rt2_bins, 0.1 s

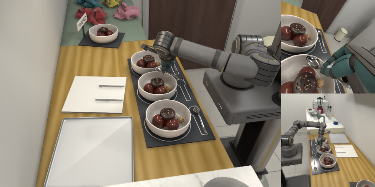R 387 -20 105, 15 -12 -98, -72 -70 -3, 0, tips 13 32 104, 13 48 105, 5 37 60. Base. Camera 623 815 697, -12 -76 -64, -99 16 0

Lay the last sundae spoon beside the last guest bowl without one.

0 121 128 127 127 128 114 254 128 128 128 128 128 128 128 128 128 128 128 128
